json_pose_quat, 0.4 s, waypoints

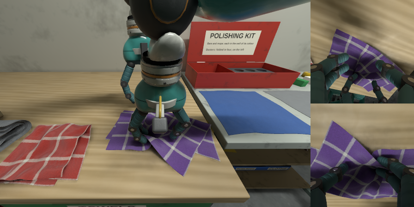R 380 -8 848, 10 0 -99, -1 100 0, 53, tips 0 -36 145, 12 35 147, -12 34 147. L 483 30 899, -12 -2 -99, 26 -97 -1, 50, tips 0 34 146, 12 -33 147, -12 -33 147. Base. Head 0 33. Camera 197 0 1055, 84 0 -54, 0 -100 0
{"right": {"position": [0.380, -0.008, 0.848], "rotation": [0.051, -0.004, 0.999, 0.001], "gripper": 0.053, "thumb": [0.000, -0.036, 0.145], "index": [0.012, 0.035, 0.147], "middle": [-0.012, 0.034, 0.147]}, "left": {"position": [0.483, 0.030, 0.899], "rotation": [0.004, 0.990, 0.130, -0.062], "gripper": 0.050, "thumb": [0.000, 0.034, 0.146], "index": [0.012, -0.033, 0.147], "middle": [-0.012, -0.033, 0.147]}, "base": [0.000, 0.000, 0.000], "head": [0.000, 0.576]}

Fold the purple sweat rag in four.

{"right": {"position": [0.380, -0.008, 0.851], "rotation": [0.046, -0.004, 0.999, 0.001], "gripper": 0.055, "thumb": [0.000, -0.037, 0.145], "middle": [-0.012, 0.035, 0.147]}, "left": {"position": [0.482, 0.032, 0.899], "rotation": [0.001, 0.988, 0.143, -0.057]}}
